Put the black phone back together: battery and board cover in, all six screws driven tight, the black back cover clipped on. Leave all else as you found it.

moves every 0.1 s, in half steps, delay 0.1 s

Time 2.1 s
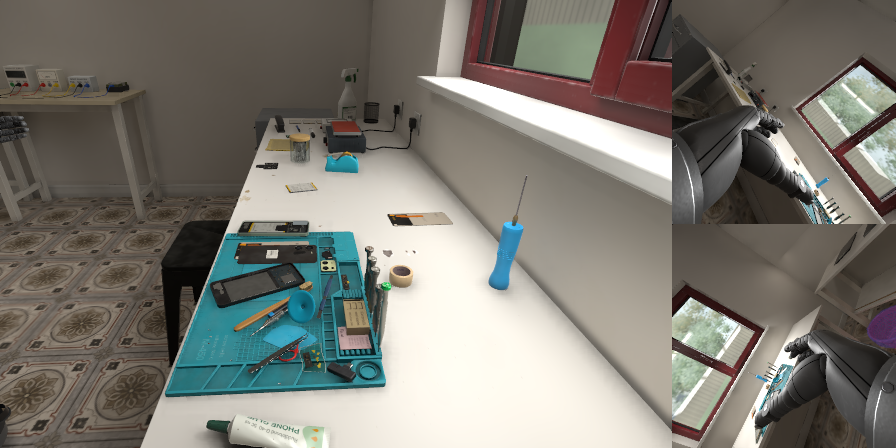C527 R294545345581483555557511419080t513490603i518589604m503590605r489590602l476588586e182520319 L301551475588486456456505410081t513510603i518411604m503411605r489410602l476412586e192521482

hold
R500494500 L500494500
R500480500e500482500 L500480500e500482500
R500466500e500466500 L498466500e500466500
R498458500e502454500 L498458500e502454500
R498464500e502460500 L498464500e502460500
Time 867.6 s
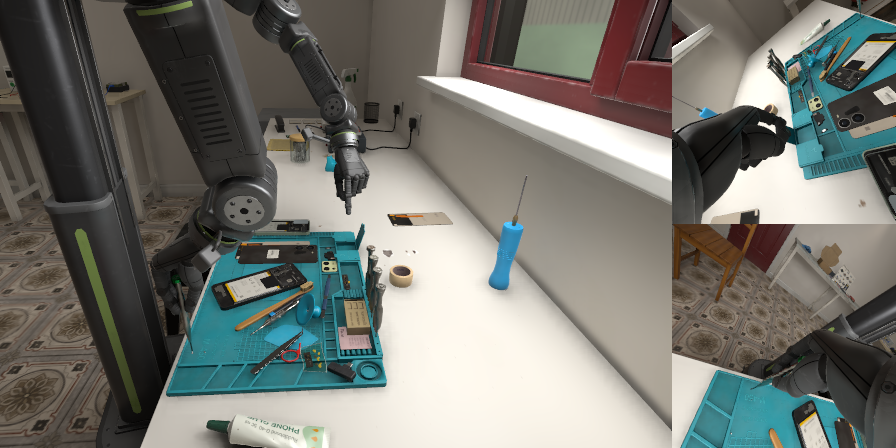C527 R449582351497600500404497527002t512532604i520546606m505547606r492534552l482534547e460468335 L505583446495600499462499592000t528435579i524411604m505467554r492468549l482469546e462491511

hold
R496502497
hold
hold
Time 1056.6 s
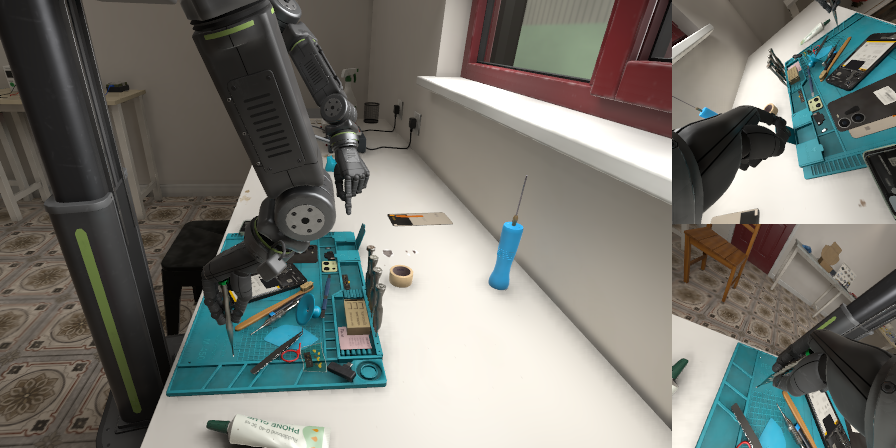C527 R465584351495600496404497527001t511533604i521547606m505544605r492534552l482534547e467472340 L505583447495600499462499592000t528435579i524411604m505467554r492468549l482469546e462491511

R508458528500470500500
R512446542500458498500
R518446564500446498500
R524452581500436498500
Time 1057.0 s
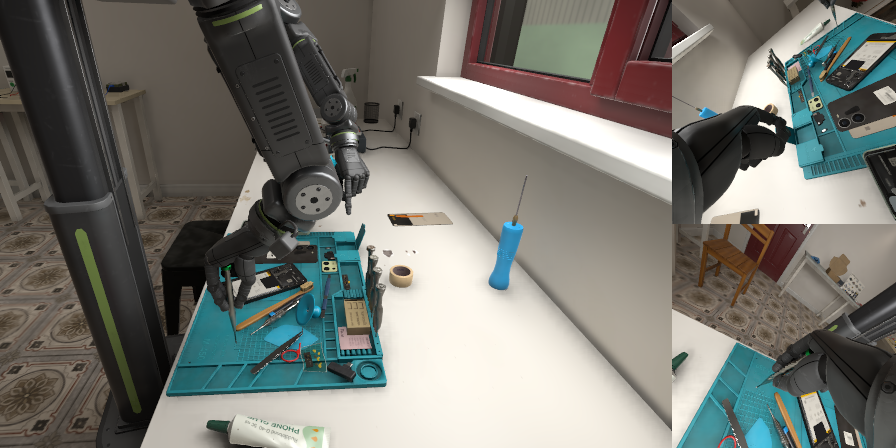C527 R467578355497600495401497510001t511533604i521547606m505544605r492534552l482534547e468468339 L505583447495600499462499592000t528435579i524411604m505467554r492468549l482469546e462491511

R531470600500430500500
R537484611500428500500
R540494620500426500500e578532585
R540498620500426500500e578534597
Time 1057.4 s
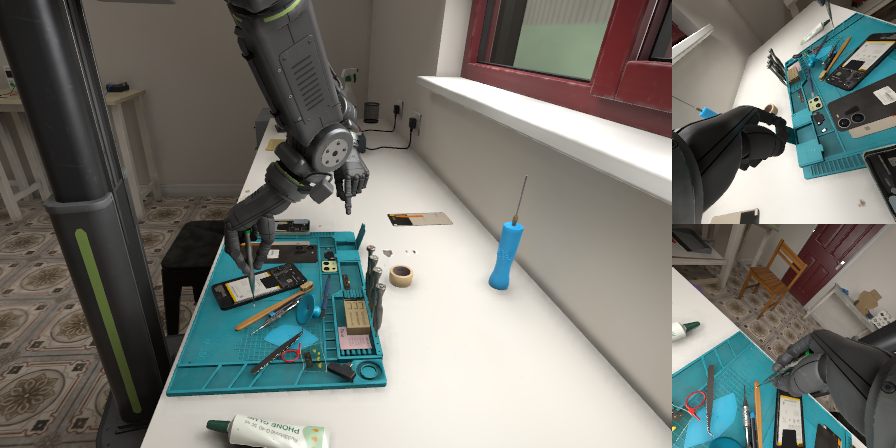C527 R472573371499600495404497472001t511533604i521547606m505544605r492534552l482534547e477471347 L505583447495600499462499592000t528435579i524411604m505467554r492468549l482469546e462491511

R537510615500428498500e572538607
R532522604500430498500e560540607
R523538585500436498500e545544602
R516548563500444498500
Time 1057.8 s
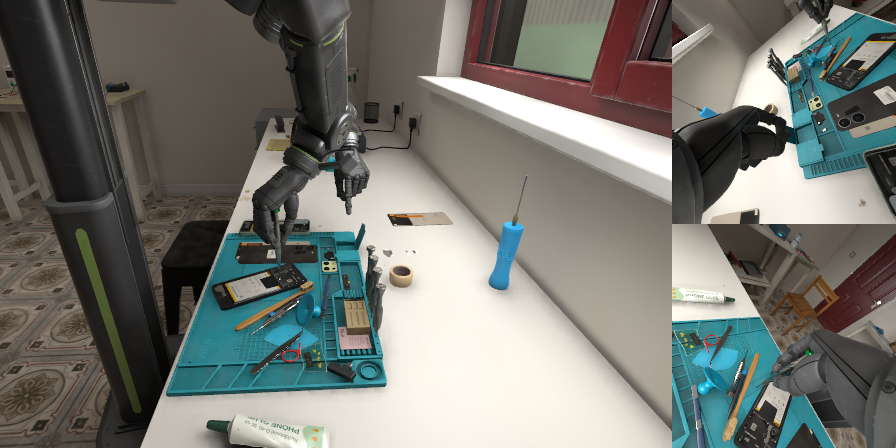C527 R479576389501600495423498437001t511533604i521547606m505544605r492534552l482534547e488477364 L506583447495600499462499592000t528435579i524411604m505467554r492468549l482469546e462491510

R510546542500458500500
R506538527500470500500
R503522517
hold
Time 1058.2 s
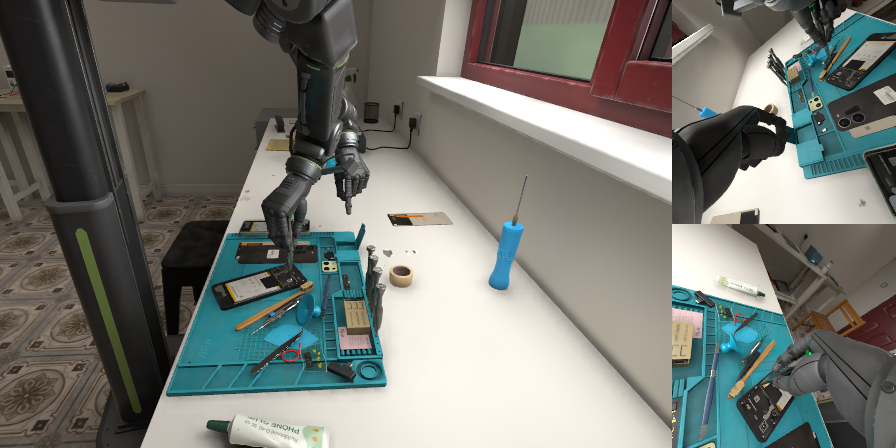C527 R481583396502600495440497420001t511533604i521547606m505544605r492534552l482534547e490483374 L506583447495600499462499592000t528435579i524411604m505467554r492468549l482469546e462491510

hold
hold
hold
hold
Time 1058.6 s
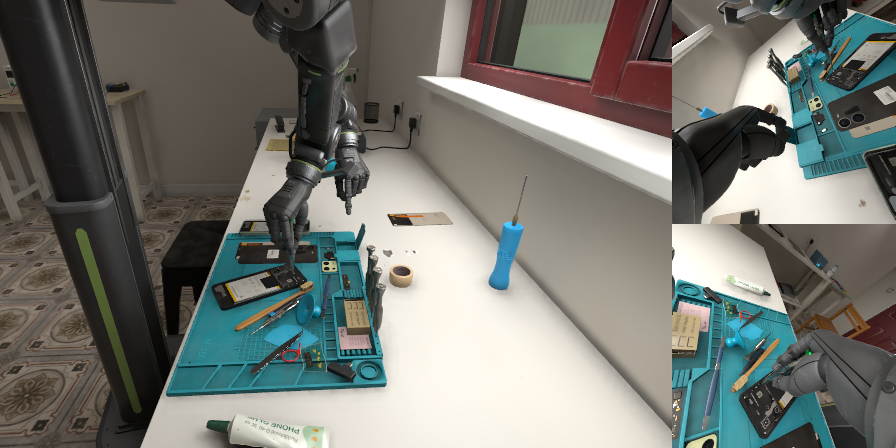C527 R481584396503600495441498419001t511533604i521547606m505544605r492534552l482534547e490483374 L506583447495600499462499592000t528435579i524411604m505467554r492468549l482469546e462491510

Re488512486
Re481518479
hold
hold
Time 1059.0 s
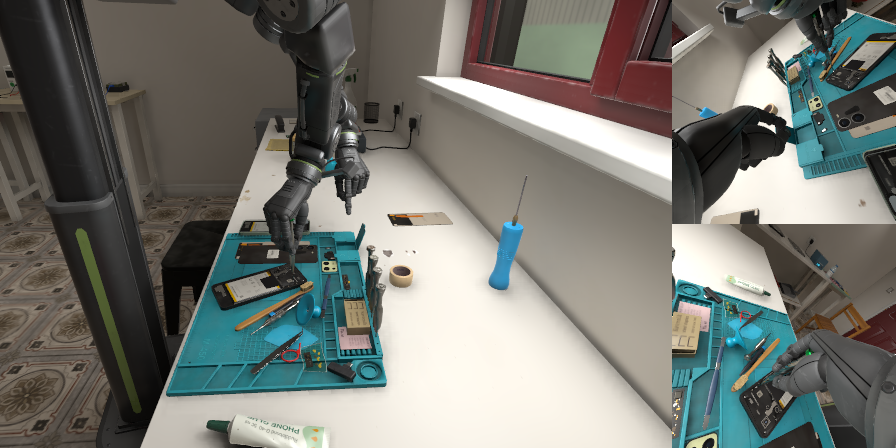C527 R481584396503600495441498419001t511533604i521547606m505544605r492534552l482534547e488485372 L505583447495600499462499592000t528435579i524411604m505467554r492468549l482469546e462491510

hold
hold
hold
R498500500502500498500
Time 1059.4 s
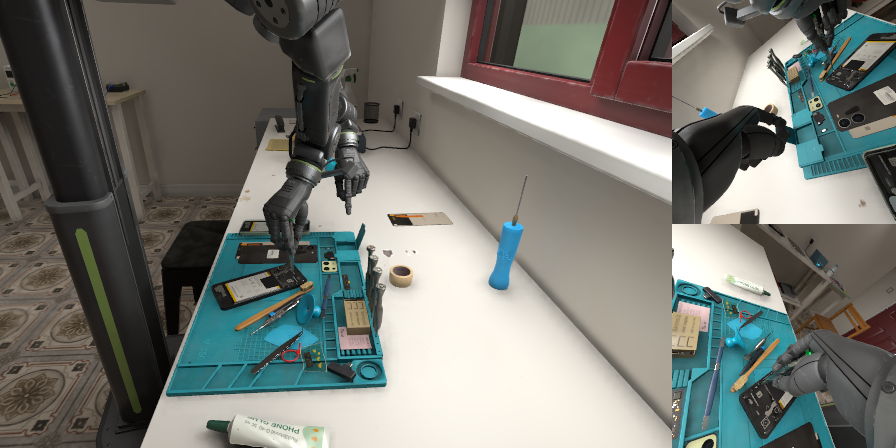C527 R481584396503600495441498419001t511533604i521547606m505544605r492534552l482534547e487485372 L506583447495600499462499592000t528435579i524411604m505467554r492468549l482469546e462491510

R496502497505500497500
R497502495e504492499
R499504496505500497500e506490501
Re507490505
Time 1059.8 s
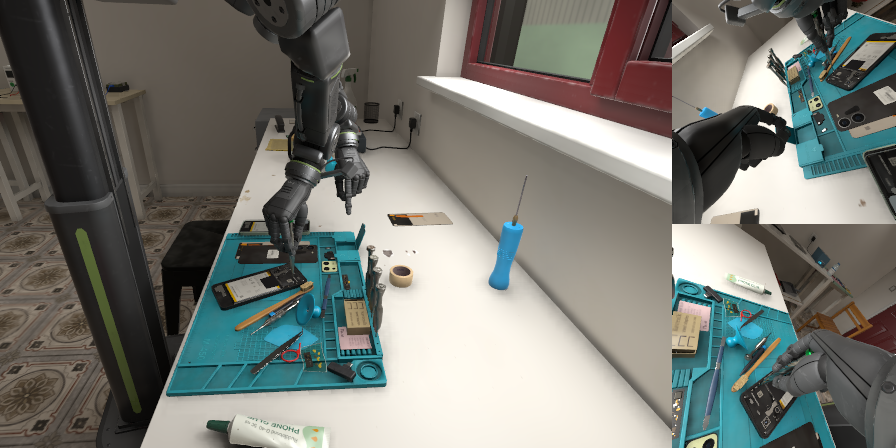C527 R481584396504600497441500419001t511533604i521547606m505544605r492534552l482534547e488485371 L505583447495600499462499592000t528435579i524411604m505467554r492468549l482469546e462491510

hold
hold
hold
hold
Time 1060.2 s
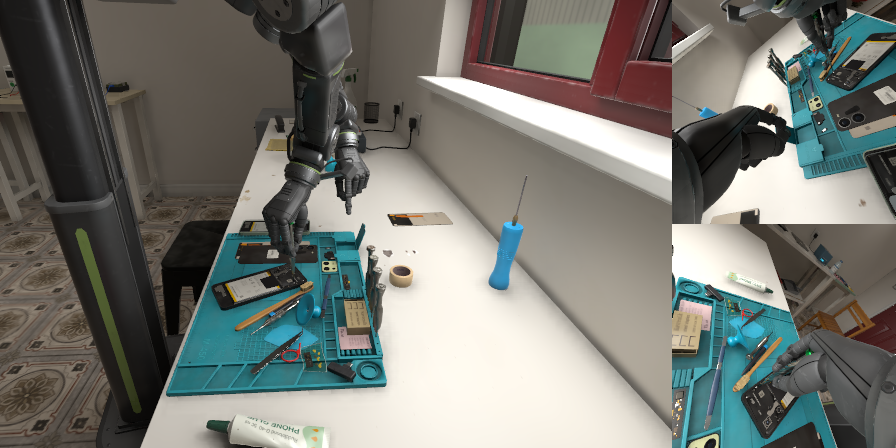C527 R481585396505600498441501419001t511533604i521547606m505544605r492534552l482534547e488484371 L506583447495600499462499592000t528435579i524411604m505467554r492468549l482469546e462491510

hold
R498498502
hold
hold
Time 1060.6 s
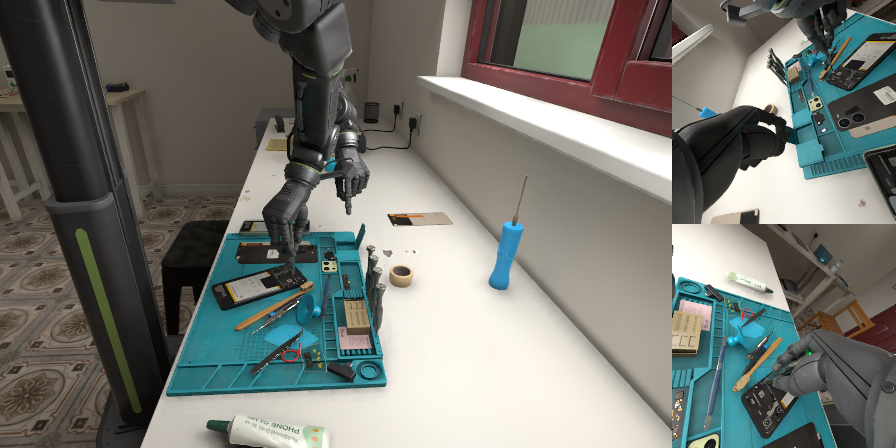C527 R481585396505600498441501419001t511533604i521547606m505544605r492534552l482534547e488484371 L506583447495600499462499592000t528435579i524411604m505467554r492468549l482469546e462491510

hold
R496498501
hold
hold
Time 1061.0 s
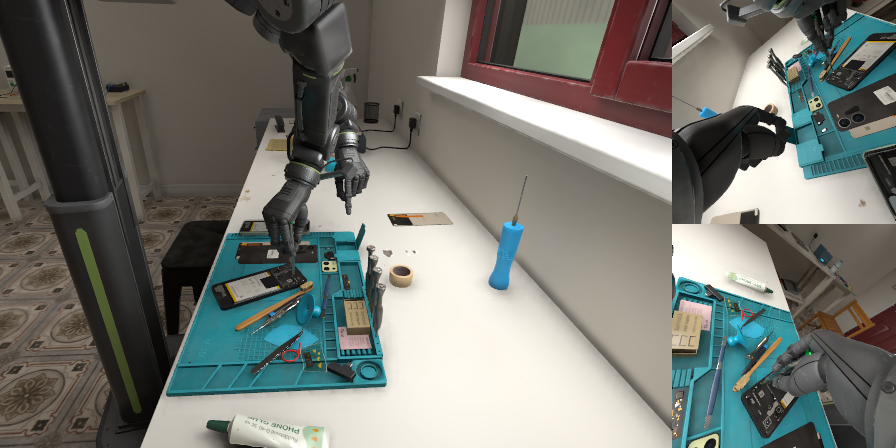C527 R481584396505600498441501419001t511533604i521547606m505544605r492534552l482534547e488484371 L506583447495600499462499592000t528435579i524411604m505467554r492468549l482469546e462491510

R498498502
hold
hold
hold
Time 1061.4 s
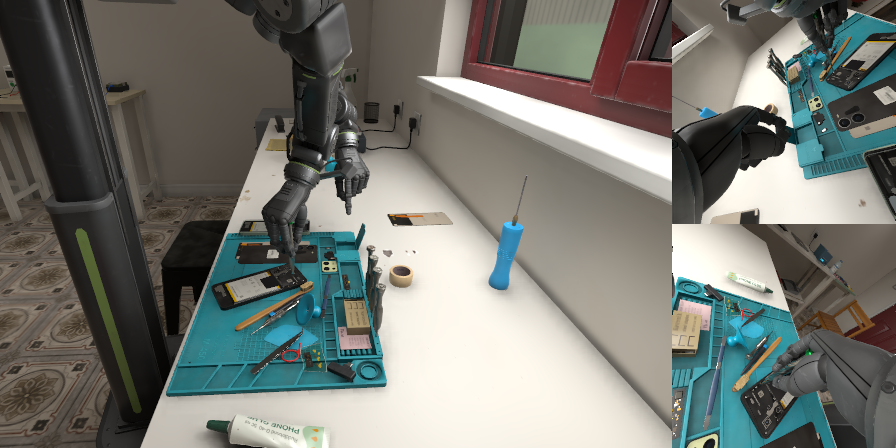C527 R481584396505600498441501419001t511533604i521547606m505544605r492534552l482534547e488484371 L506583447495600499462499592000t528435579i524411604m505467554r492468549l482469546e462491510

hold
R498498502500496500500
R498498502500494500500
hold
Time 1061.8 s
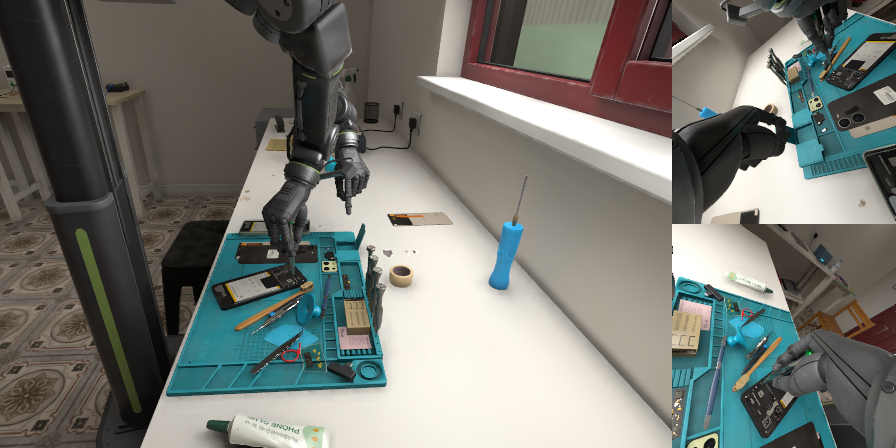C527 R481584396504600498442501419001t511533604i521547606m505544605r492534552l482534547e488484371 L506583447495600499462499592000t528435579i524411604m505467554r492468549l482469546e462491510

hold
hold
hold
hold
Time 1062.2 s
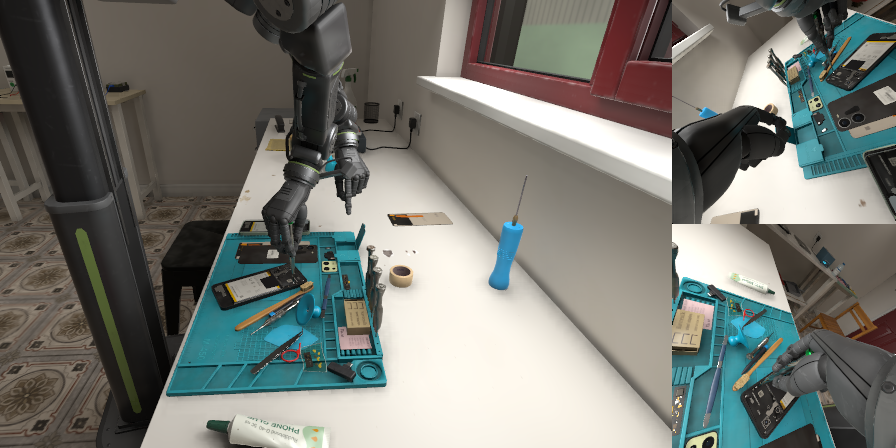C527 R481584396504600498443501418001t511533604i521547606m505544605r492534552l482534547e488484372 L506583447495600499462499592000t528435579i524411604m505467554r492468549l482469546e462491510

hold
hold
hold
R498500500
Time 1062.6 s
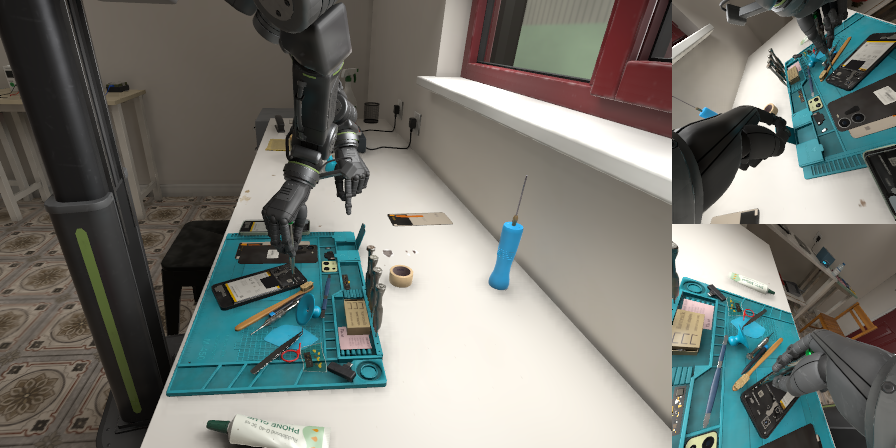C527 R481584396504600498443501418001t511533604i521547606m505544605r492534552l482534547e488484372 L506583447495600499462499592000t528435579i524411604m505467554r492468549l482469546e462491510

hold
hold
hold
hold
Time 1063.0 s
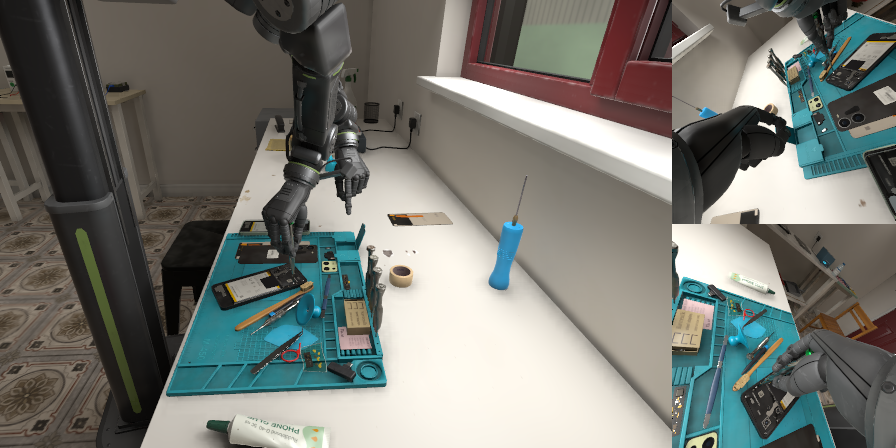C527 R481585396504600498443501418001t511533604i521547606m505544605r492534552l482534547e488484372 L506583447495600499462499592000t528435579i524411604m505467554r492468549l482469546e462491510

hold
hold
hold
R498500502
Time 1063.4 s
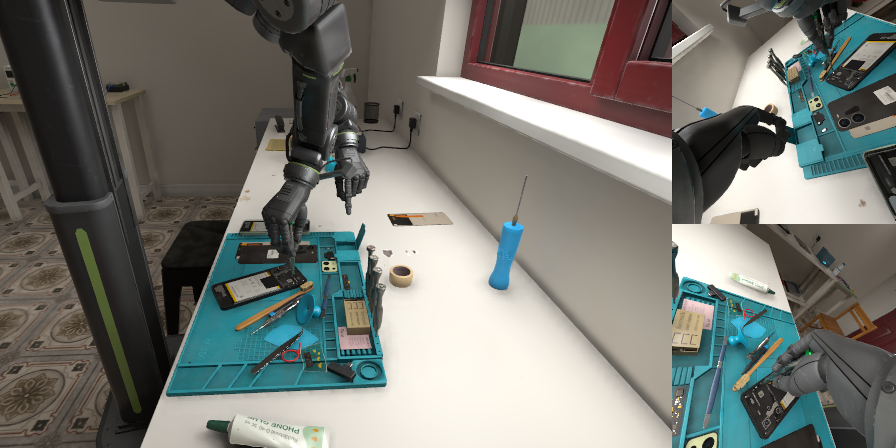C527 R481585396504600498443501418001t511533604i521547606m505544605r492534552l482534547e488484372 L506583447495600499462499592000t528435579i524411604m505467554r492468549l482469546e462491510

R498504502
hold
hold
hold
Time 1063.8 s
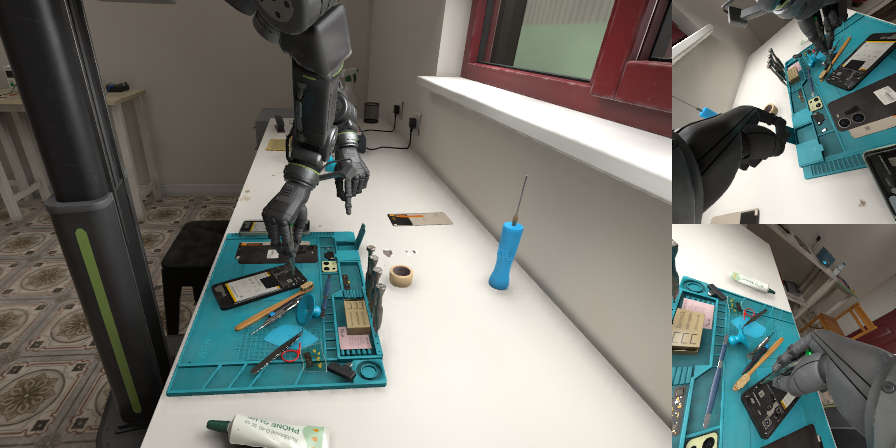C527 R481585396504600498443501418001t511533604i521547606m505544605r492534552l482534547e488484372 L506583447495600499462499592000t528435579i524411604m505467554r492468549l482469546e462491510

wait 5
R498500502
hold
R498502502
R498500502500506500500
R498500502500516500500
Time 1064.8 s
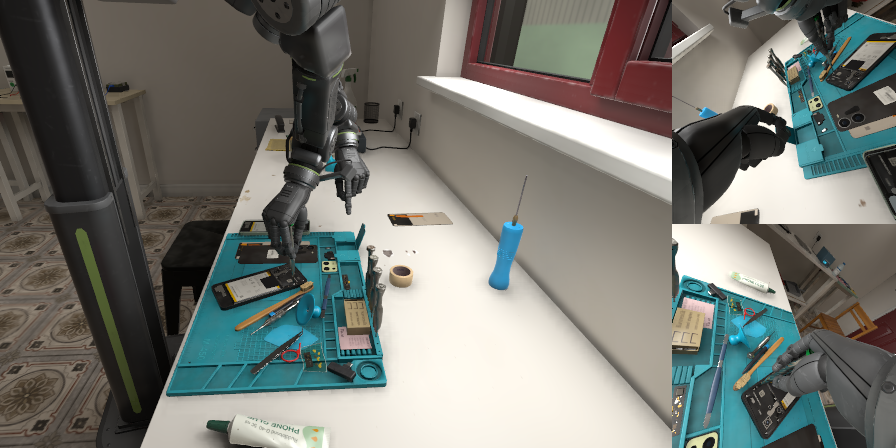C527 R481585396504600498443501418001t511533604i521547606m505544605r492534552l482534547e488485372 L505583447495600499462499592000t528435579i524411604m505467554r492468549l482469546e462491510

R498500500500530500500
R498500500500542500500
R498500500500556498500
R500500502500568498500
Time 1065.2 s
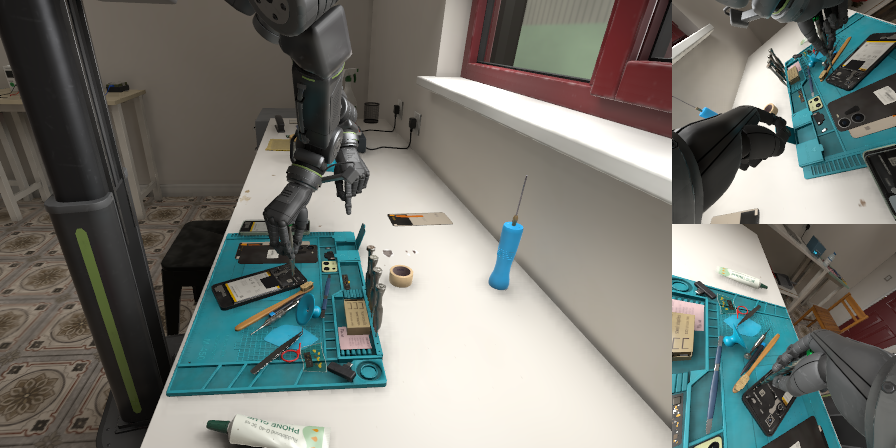C527 R481586396504600498430501428001t511533604i521547606m505544604r492534552l482534547e487485370 L505583447495600499462499592000t528435579i524411604m505467554r492468549l482469546e462491510

R500500502500578500500
R500500502500582500500
R500500502500584500500
R500500502500584500500
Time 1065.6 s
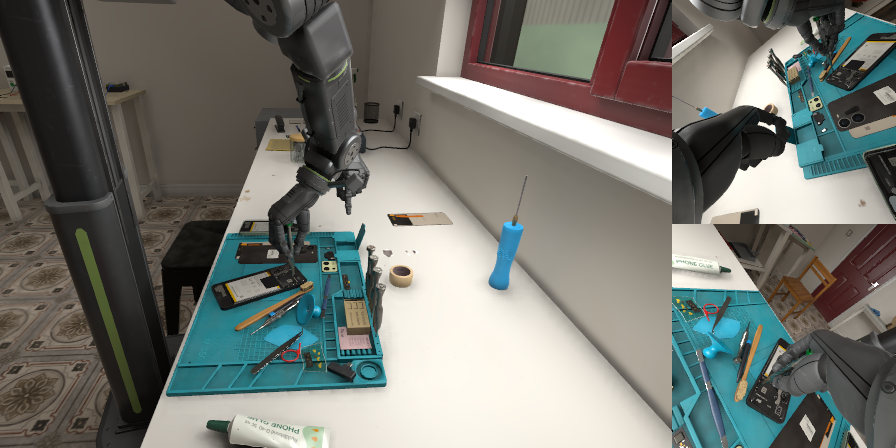C527 R481586396503600496407501463001t511533604i521547606m505544604r492534552l482534547e484485365 L505583447495600499462499592000t528435579i524411604m505467554r492468549l482469546e462491510

R500500500500584500500
R500500500500582500500
R500500500500582500500
R498500500500580498500
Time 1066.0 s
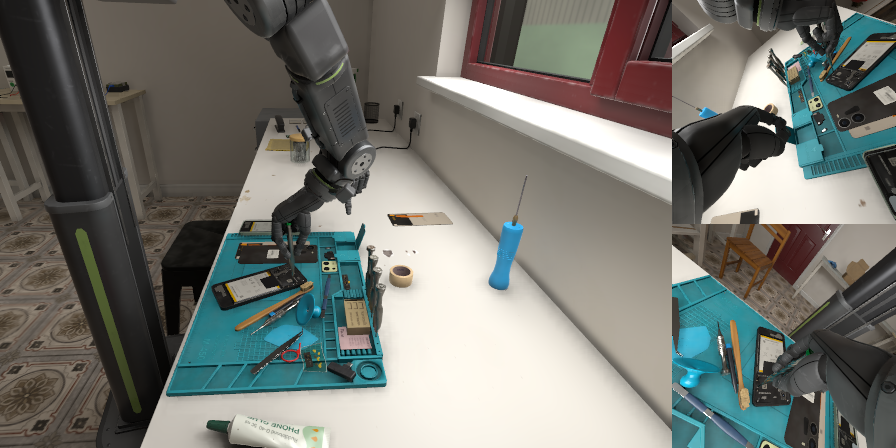C527 R482586396501600495400501509001t511533604i521547606m505544604r492534552l482534547e480485359 L505583447495600499462499592000t528435579i524411604m505467554r492468549l482469546e462491510

R498500500500578498500
R498500500500578498500
R500500500502576500500
R500500502502574500500
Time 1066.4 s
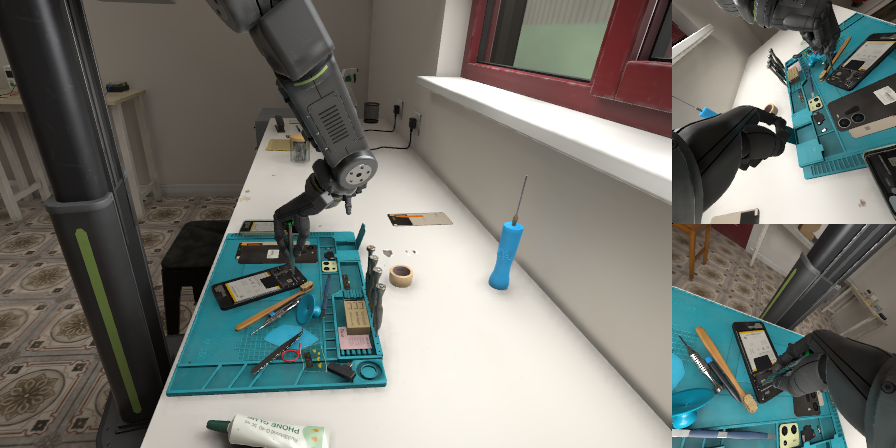C527 R482586396499600495414502551001t511533604i521547606m505544604r492534552l482534547e475484353 L505583447495600499462499592000t528435579i524411604m505467554r492468549l482469546e462491510

R498502500502572500500
R498502500500572500500
R498500500500570500500e474488470
R498500502500570498500
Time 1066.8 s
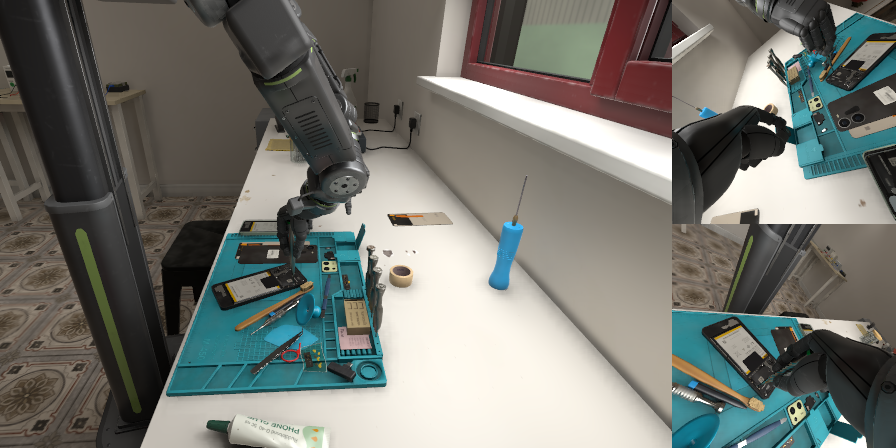C527 R482586396496600496441501581000t511533604i521547606m505544604r492534552l482534547e470482347 L505583447495600499462499592000t528435579i524411604m505467554r492468549l482469546e462491510

R496500499500568498500
R496502499500566498500
R496502501500564500500
R496500501500560500500
